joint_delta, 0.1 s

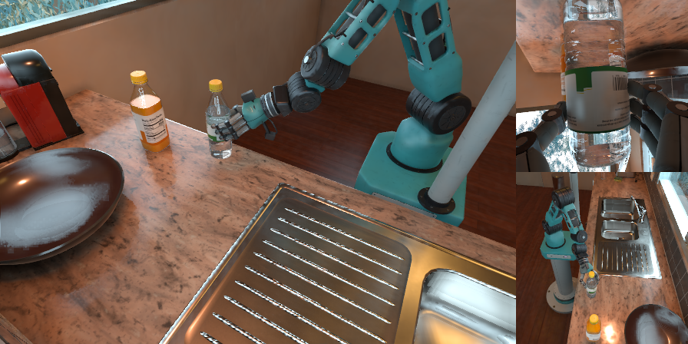R joints -43 29 126 19 -35 -71, 495 334 142, 80 40 -45, -45 89 0, 53, tips 0 -38 122, 19 29 123, 0 30 123, -19 30 123. Camera 90 864 575, 36 -65 -67, -87 -50 2

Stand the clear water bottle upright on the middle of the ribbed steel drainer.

R473462530458498457485t500517498i500491498m500492499r500492499
